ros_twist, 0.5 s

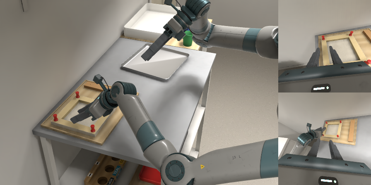R 585 -239 1112, 67 29 -68, -12 -87 -49, 40. L 839 -129 899, 73 -23 -64, -30 -95 0, 42. Base. Camera 514 849 1726, 7 -81 -58, -100 -9 0

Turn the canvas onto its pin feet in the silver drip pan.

right_twist: {linear: {x: 0.000, y: 0.000, z: 0.000}, angular: {x: 0.00, y: 0.00, z: 0.00}}
right_gripper: {position: 0.040}
left_twist: {linear: {x: 0.030, y: -0.007, z: -0.050}, angular: {x: 0.00, y: 0.00, z: 0.02}}
left_gripper: {position: 0.042}
cmd_vel: {linear: {x: 0.000, y: 0.000}, angular: {z: 0.000}}
